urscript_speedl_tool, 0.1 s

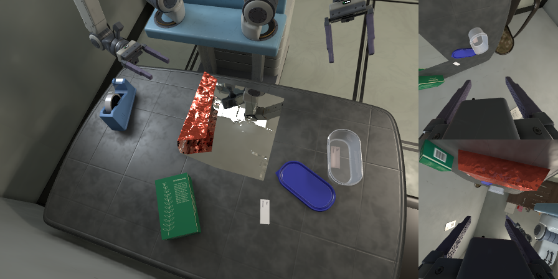R -265 636 539, 84 12 -53, 50 21 84, 80. L 297 564 461, 4 43 -90, 92 -36 -13, 80. Camera 830, -13 91 39, 99 14 0

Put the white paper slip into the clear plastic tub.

speedl(in_tool([0.026, 0.005, 0.003, 0.00, 0.00, 0.00]), a=5) # right
rq_move(0) # right
speedl(in_tool([0.021, -0.010, 0.011, 0.00, 0.00, 0.00]), a=5) # left
rq_move(0) # left
